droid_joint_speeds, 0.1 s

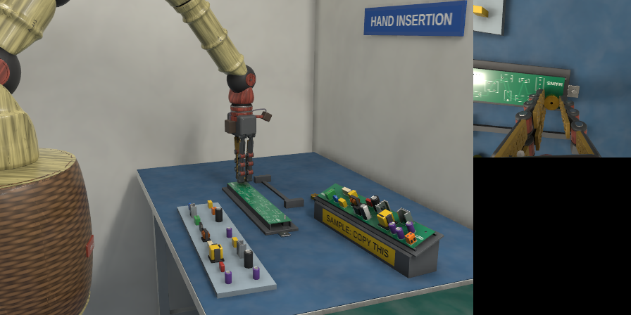R joints -37 39 28 73 0 40 -165, 562 395 52, -1 -1 -100, -38 93 -1, 23. Torso joints 266. Base. Camera 450 -993 466, 7 97 -25, 100 -7 -2

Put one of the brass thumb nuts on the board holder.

[0.00, 0.02, -0.01, -0.02, 0.00, 0.02, 1.09, 0.89, 0.000, 0.000, 0.000, 0.00]
